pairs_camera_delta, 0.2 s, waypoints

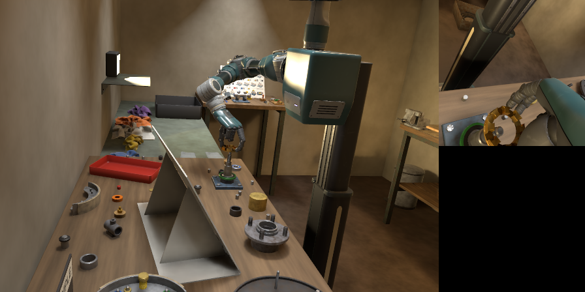R 41 0 1374, -8 96 28, 82 22 -53, 57, tips 15 10 124, 24 83 126, 6 82 125, -10 42 56, -22 42 51. Base. Camera 555, 8 -95 -29

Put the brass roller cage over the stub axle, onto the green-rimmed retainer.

position x=-5 y=+43 z=+12 rotation rx=+0.3 ry=-0.4 rz=-0.3 grip=-15 thumb thumb_x=+0 thumb_y=+10 thumb_z=-1 index index_x=-1 index_y=-5 index_z=+0 middle middle_x=+0 middle_y=-5 middle_z=-1 ring ring_x=+0 ring_y=+0 ring_z=+0 little little_x=+1 little_y=-1 little_z=+0 | base forward=-1 left=-1 turn_left=+0.0
